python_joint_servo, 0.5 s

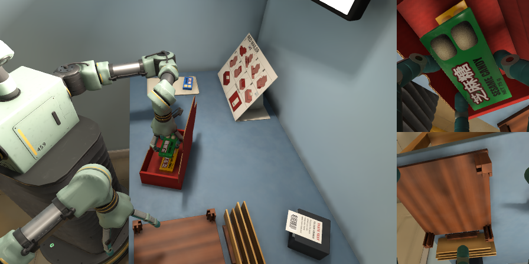R joints 102 38 -88 110 -121 106 138, 500 -147 155, 18 8 -98, 16 98 11, 142, tips 0 -82 147, 71 41 147, -70 41 147. L joints 92 43 -81 114 -127 123 40, 445 196 119, 0 0 -100, 98 20 0, 61, tips 0 46 146, 30 -18 145, -29 -19 145. Torso joints 287. Base. Camera 750 -346 870, -20 64 -74, 93 36 5
right.servo_j([1.776, 0.671, -1.533, 1.913, -2.104, 1.857, 2.406])
right.gripper.move(0.142)
right.move_thumb(0.000, -0.082, 0.147)
right.move_index(0.071, 0.041, 0.147)
right.move_middle(-0.070, 0.041, 0.147)
left.servo_j([1.614, 0.757, -1.406, 1.995, -2.211, 2.151, 0.706])
left.gripper.move(0.061)
left.move_thumb(0.000, 0.046, 0.146)
left.move_index(0.030, -0.018, 0.145)
left.move_middle(-0.029, -0.019, 0.145)
torso.move(0.287)
base.move(0.000, 0.000, 0.000)

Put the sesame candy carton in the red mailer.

right.servo_j([1.776, 0.671, -1.533, 1.912, -2.104, 1.857, 2.405])
right.move_thumb(0.000, -0.083, 0.147)
right.move_index(0.070, 0.040, 0.147)
right.move_middle(-0.070, 0.040, 0.147)
left.servo_j([1.499, 0.772, -1.421, 2.029, -2.275, 2.069, 0.776])
left.gripper.move(0.046)
left.move_thumb(0.000, 0.033, 0.144)
left.move_index(0.030, -0.011, 0.144)
left.move_middle(-0.026, -0.009, 0.144)
